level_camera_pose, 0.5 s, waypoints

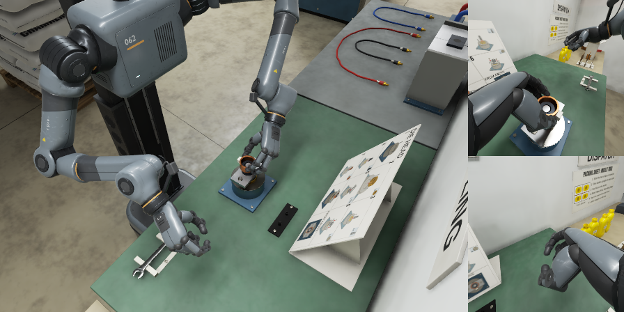R -84 735 372, 71 70 7, 11 -1 -99, 9, tips 17 28 108, 26 64 109, 6 44 75, -13 40 66. L 25 784 655, -62 77 -18, -26 2 97, 43, tips 17 -18 123, 26 -77 125, 6 -78 124, -14 -43 56. Base. Camera 918, -2 76 65, 100 3 0
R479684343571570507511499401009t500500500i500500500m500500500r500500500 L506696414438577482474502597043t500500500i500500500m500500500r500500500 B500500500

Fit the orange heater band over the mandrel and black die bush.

Rm500501500 L506701414438577482474502597028t503469492i499517497m500514496
